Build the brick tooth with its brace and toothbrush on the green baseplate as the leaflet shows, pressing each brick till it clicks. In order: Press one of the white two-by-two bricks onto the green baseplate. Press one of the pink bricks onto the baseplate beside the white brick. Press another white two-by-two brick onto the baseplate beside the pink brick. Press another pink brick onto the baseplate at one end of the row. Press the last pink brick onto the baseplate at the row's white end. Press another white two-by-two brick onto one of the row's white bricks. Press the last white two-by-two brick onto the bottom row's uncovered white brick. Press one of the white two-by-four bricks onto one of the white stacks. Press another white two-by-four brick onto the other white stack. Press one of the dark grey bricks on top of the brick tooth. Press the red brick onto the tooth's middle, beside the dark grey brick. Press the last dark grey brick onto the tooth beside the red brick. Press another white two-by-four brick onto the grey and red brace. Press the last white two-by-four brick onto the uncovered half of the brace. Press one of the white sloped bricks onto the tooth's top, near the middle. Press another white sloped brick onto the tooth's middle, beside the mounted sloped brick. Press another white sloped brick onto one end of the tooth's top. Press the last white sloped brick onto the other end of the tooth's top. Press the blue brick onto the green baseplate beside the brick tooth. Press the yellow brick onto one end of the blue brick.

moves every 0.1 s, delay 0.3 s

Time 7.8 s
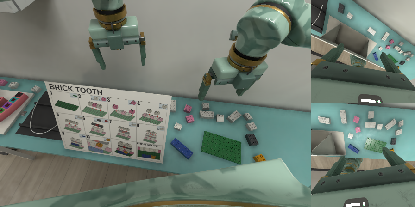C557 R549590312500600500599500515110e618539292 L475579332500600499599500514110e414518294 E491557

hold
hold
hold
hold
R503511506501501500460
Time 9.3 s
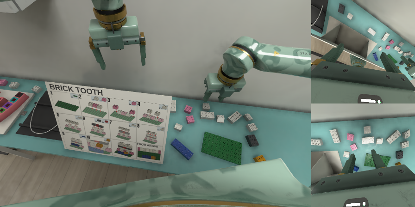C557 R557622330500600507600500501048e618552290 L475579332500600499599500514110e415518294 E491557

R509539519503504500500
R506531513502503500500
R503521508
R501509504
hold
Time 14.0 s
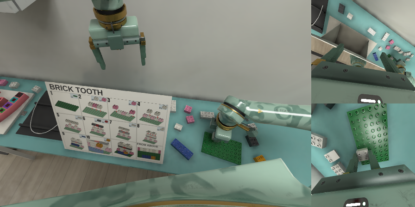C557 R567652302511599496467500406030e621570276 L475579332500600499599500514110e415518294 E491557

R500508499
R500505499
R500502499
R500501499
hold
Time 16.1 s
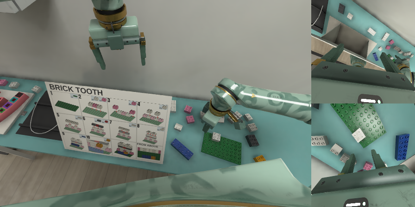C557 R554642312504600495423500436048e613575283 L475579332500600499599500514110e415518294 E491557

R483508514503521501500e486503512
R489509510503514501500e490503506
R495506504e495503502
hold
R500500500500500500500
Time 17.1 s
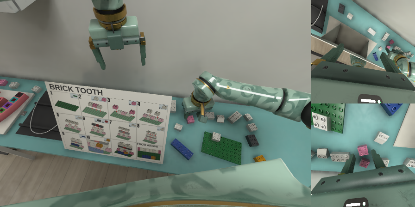C557 R542647324500600500402500482048e604578290 L476579332500600499599500514110e415518294 E491557

R500516501
R500510500
R500505499500500500460
R500502499500500500460
R500500499500500500469
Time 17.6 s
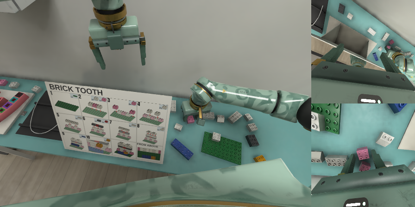C557 R542655324500600500402500482048e602580290 L475579332500600499599500514110e415518294 E491557

hold
R501498500
R503489498500498500500
R507478495500494500500
R518473486500483500500
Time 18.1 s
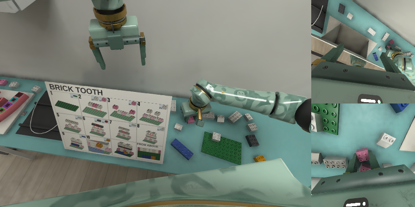C557 R542655324500600500402500482030e602580290 L475579332500600499599500514110e415518294 E491557

R530475477500473500500
R536481472500468500500
R537487471500466500500
R536493473500466499500
R533499475499469499500
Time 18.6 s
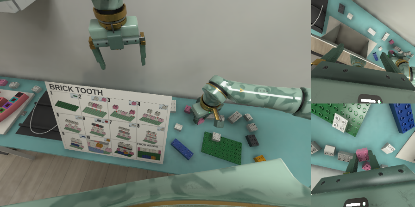C557 R553644316500600501413500450030e615569285 L475579332500600499599500514110e415518294 E491557

R530502477499472500500
R526505480500476500500
R522506483500481500500
R517507487500485500500
R511507491500490500500
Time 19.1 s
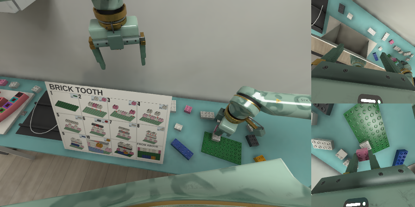C557 R569643303500600500451500413030e628558273 L475579332500600499599500514110e415518294 E491557

R506507495500494500500
R503504498
hold
hold
hold
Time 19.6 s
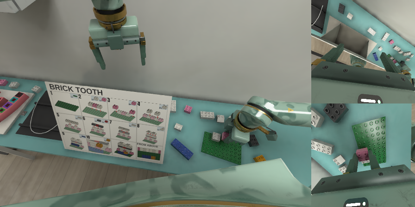C557 R574646299500600500467500406030e630556269 L475579332500600499599500514110e415518294 E491557

R499502500
R499505500
R499509499
R499511499
R499510500
R499507500
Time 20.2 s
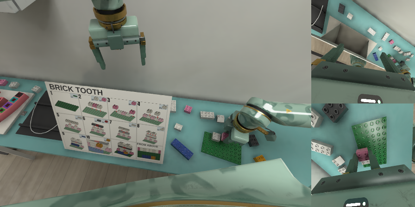C557 R574648299500600500467500406030e629557270 L475579332500600499599500514110e415518294 E491557

R499505500
R500505500
R500508500
R500511500
R500511500
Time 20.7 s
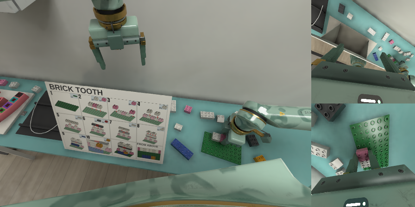C557 R574653299500600500467500406030e628560271 L476579332500600499599500514110e415518294 E491557

R500508499
R500505499
R500502499
R500501499
hold
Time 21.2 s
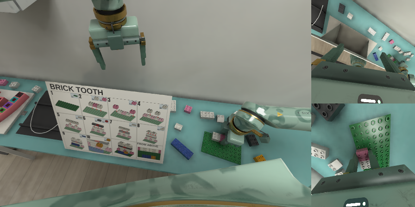C557 R574653299500600500467500406030e628560271 L476579332500600499599500514110e415518294 E491557

hold
R500501500500500500518
hold
hold
hold
R500497499
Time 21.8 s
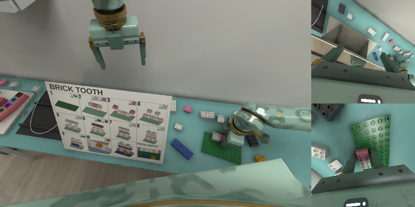C557 R574654299500600500467500406048e628560271 L475579332500600499599500514110e415518294 E491557

R500486499
R504474501501502500500
R518474507500514500500
R533480513500527500500
R542488517499534500500
R544494517499534500500
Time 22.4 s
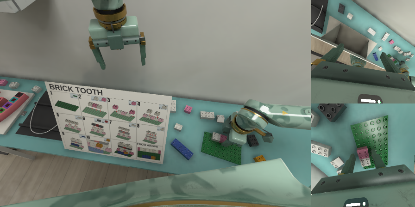C557 R575647299500600501464501407048e631555268 L475579332500600499599500514110e415518294 E491557

R544499517500534500500
R543502517500534500500
R539505515500531500500
R533507514501526500500
R524509510501519500500
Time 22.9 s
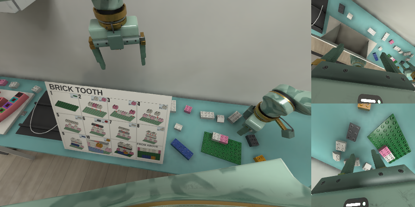C557 R597643308500600500417500444048e634547262 L475579332500600499599500514110e415518294 E491557

R515509505500511500500
R507506502500505499500
hold
hold
hold
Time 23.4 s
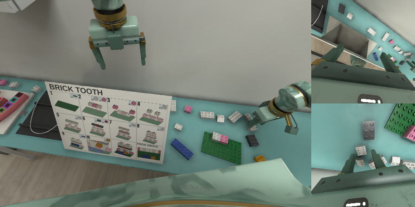C557 R611647313500600500403500477048e634547262 L475579332500600499599500514110e415518294 E491557

hold
R501507499500501500500
R501514499
R500516499
R501514500
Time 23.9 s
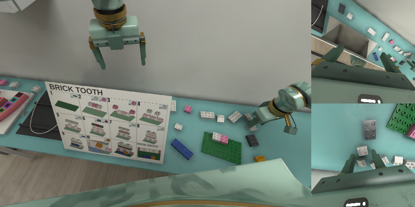C557 R611648314500600500402501478048e634548262 L475579332500600499599500514110e415518294 E491557

R500510500
R500505500500500500460
R500502500500500500460
R500500500500500500460
R500500500500500500490
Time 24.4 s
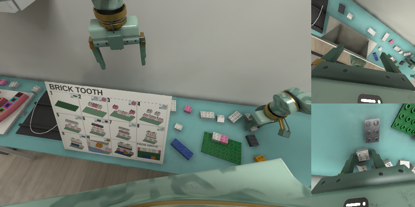C557 R611655313500600500402500478047e633552264 L475579332500600499599500514110e415518294 E491557

R499498499500500500490
R498488498500498500490
R495477497501494500500
R485472491500485500500
R475474484500476500500
R469482481500470500500
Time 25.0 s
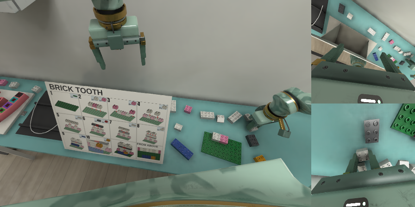C557 R610652313500600500403500476030e634549263 L475579332500600499599500514110e414518294 E491557

R468491481500468500500
R468497480499468500500
R469499481499469500500
R473501483500473500500
R477503486500477500500
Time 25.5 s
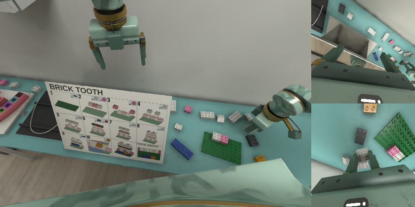C557 R597642305500600501425501434030e635546260 L475579332500600499599500514110e415518294 E491557

R481505488500481501500
R485506491499485501500
R489507494500490500500
R493507496500494500500e497505506
R497504498
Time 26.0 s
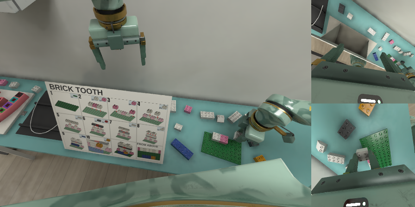C557 R584644297500600500459500409030e634550263 L476579332500600499599500514110e415518294 E491557

hold
R500500499500500500500
hold
hold
R500502499
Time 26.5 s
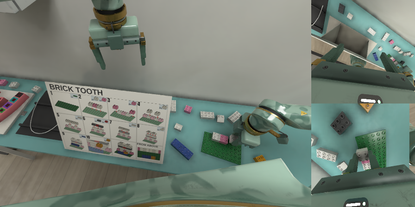C557 R582646296500600500467500406030e633551264 L475579332500600499599500514110e415518294 E491557

R500505499
R499509500
R499511500
R499510500
R499508500
R500505500
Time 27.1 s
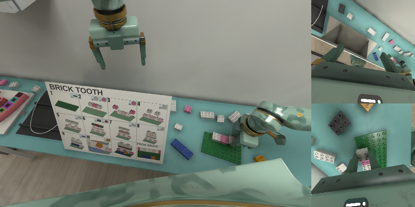C557 R582650296500600500467500406030e632553265 L475579332500600499599500514110e415518294 E491557

R500505500
R500508500
R500511500
R500511500
hold
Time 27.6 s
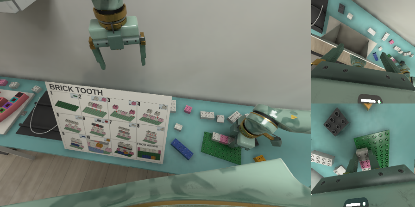C557 R582653296500600500467500406030e631556266 L475579333500600499599500514110e415518294 E491557

R500505499
R500502499
R500501499
hold
hold
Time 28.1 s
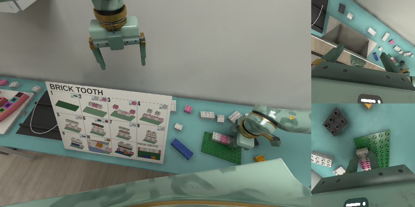C557 R582653296500600500467500406030e631556266 L475580332500600499599500514110e415518294 E491557

hold
R500501500500500500518
hold
hold
hold
R499497500
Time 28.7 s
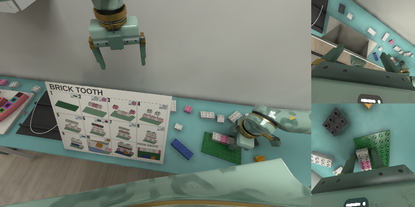C557 R582654296500600500467500406048e631556266 L475579332500600499599500514110e415518294 E491557

R499486500
R496474503
R485474515500501500500
R471482529500502500500
R463489537500503500500
R462493539500503500500
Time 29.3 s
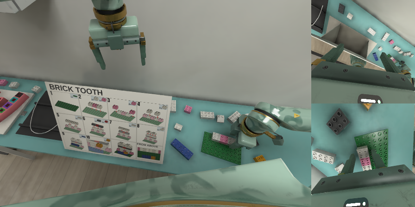C557 R580647298500600500467500406048e631554267 L475579332500600499599500514110e415518294 E491557

R462496538500503500500e472518538
R461498538500503500500e468516538
R462500538500503500500
R462502538500503500500
R465504536501503500500
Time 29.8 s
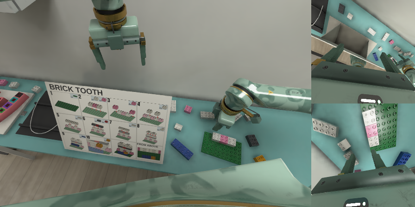C557 R561643317500600500462500408048e618564285 L475579332500600499599500514110e415518294 E491557

R469506532501502500500
R477508523
R486509514501501500500
R494506506
hold
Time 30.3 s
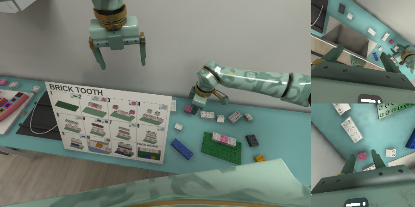C557 R545645334500600499457499410048e603570297 L476579332500600499599500514110e415518294 E491557

hold
hold
R500508500
R500516500
R500519500
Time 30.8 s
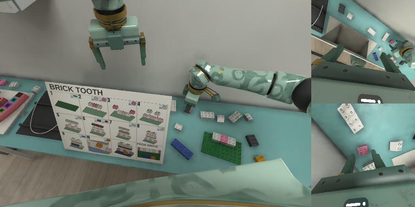C557 R541647338500600500457500410048e598572299 L475579332500600499599500514110e415518294 E491557

R500515500
R500510499
R500506499
hold
hold
